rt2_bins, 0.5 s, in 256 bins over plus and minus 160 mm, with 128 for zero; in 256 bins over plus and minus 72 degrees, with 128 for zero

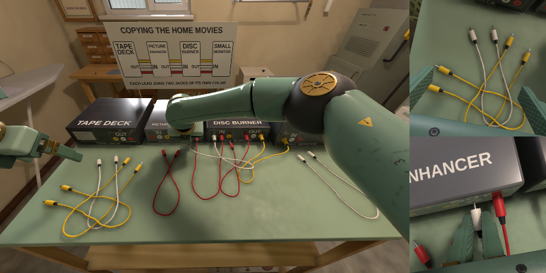R 621 61 46, 45 0 -90, 2 -100 1, 11. L 426 366 171, 43 -1 -90, -1 -100 1, 110. Base. Head 0 41. Camera 178 0 454, 75 0 -66, 0 -100 0

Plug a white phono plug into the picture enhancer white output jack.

0 137 127 128 128 127 128 255 128 128 128 128 128 128 0 128 128 128 128 128
